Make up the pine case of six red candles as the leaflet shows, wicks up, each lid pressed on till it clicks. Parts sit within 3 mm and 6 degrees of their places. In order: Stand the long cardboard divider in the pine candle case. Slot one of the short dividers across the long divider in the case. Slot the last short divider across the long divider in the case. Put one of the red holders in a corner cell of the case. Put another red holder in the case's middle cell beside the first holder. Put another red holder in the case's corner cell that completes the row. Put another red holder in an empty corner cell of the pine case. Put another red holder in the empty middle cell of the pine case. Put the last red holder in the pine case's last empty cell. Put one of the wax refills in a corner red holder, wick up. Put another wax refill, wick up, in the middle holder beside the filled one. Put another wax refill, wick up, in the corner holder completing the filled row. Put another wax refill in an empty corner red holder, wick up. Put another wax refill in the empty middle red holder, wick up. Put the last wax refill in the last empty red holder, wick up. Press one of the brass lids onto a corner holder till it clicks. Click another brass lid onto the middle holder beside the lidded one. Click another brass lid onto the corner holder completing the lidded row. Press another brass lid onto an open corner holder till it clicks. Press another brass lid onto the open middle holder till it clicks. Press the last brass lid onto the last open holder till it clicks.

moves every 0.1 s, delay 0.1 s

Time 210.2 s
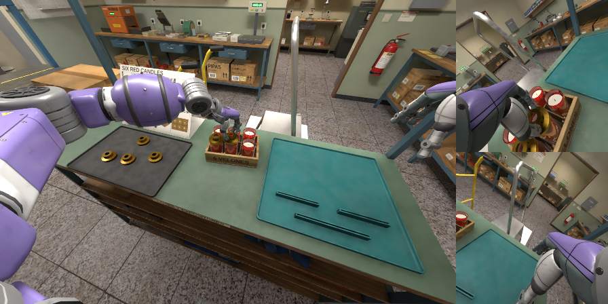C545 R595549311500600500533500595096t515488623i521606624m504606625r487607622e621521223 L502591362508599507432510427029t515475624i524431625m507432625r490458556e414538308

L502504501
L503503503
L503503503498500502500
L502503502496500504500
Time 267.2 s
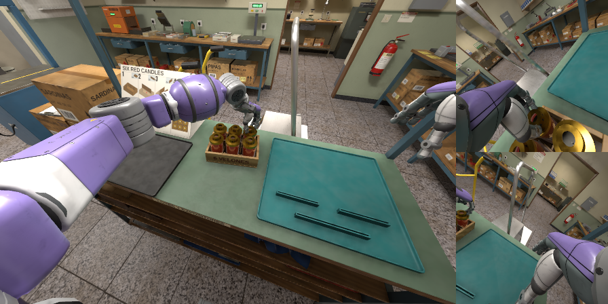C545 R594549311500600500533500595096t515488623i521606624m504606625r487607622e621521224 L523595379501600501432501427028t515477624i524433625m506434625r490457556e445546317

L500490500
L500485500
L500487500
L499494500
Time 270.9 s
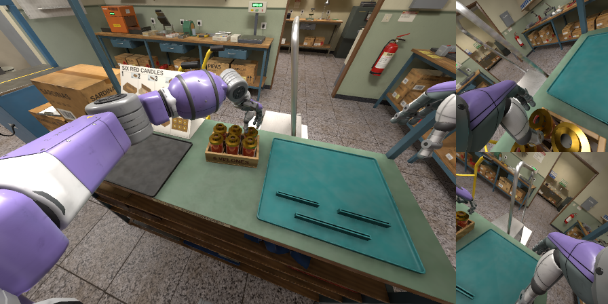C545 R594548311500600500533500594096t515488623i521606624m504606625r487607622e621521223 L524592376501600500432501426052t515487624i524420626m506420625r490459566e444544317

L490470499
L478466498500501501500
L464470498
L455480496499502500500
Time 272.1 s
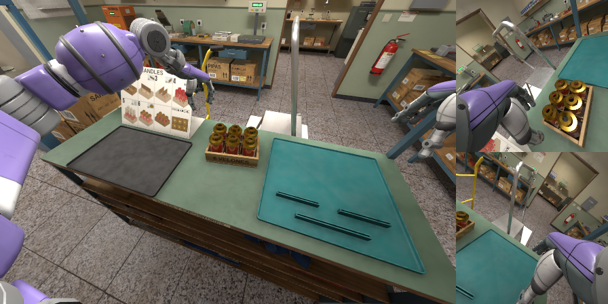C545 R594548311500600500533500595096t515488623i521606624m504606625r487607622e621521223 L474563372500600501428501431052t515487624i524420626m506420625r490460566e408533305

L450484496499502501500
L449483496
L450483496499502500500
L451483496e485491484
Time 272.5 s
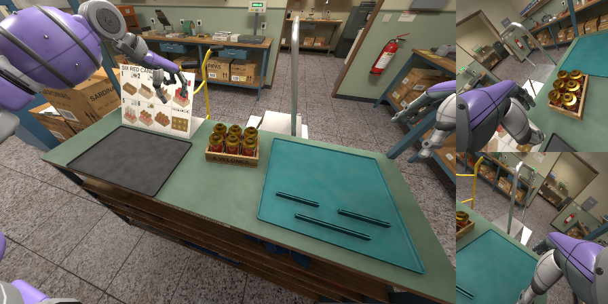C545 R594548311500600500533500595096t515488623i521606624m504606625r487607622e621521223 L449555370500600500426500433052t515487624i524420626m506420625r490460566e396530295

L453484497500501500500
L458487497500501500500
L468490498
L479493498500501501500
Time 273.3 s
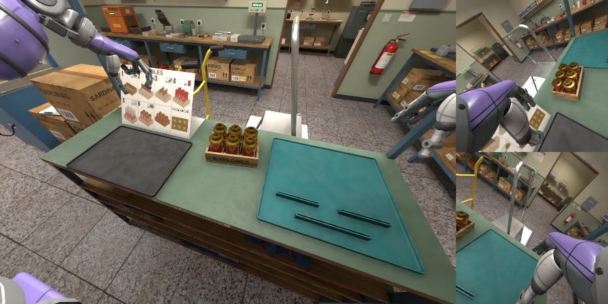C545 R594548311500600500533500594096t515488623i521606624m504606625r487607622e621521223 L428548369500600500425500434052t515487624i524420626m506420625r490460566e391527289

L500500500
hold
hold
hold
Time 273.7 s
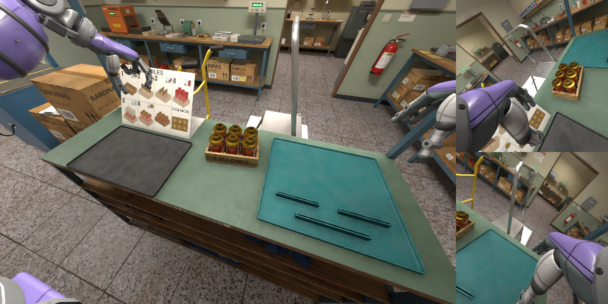C545 R594548311500600500533500594096t515488623i521606624m504606625r487607622e621521223 L428548369499600500425500434052t515487624i524420626m506420625r490460566e391527289

hold
hold
hold
hold
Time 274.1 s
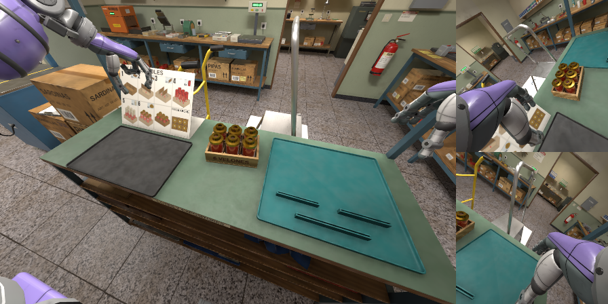C545 R594548311500600500533500595096t515488623i521606624m504606625r487607622e621521223 L428548369499600500425500434052t515487624i524420626m506420625r490460566e391527289

done
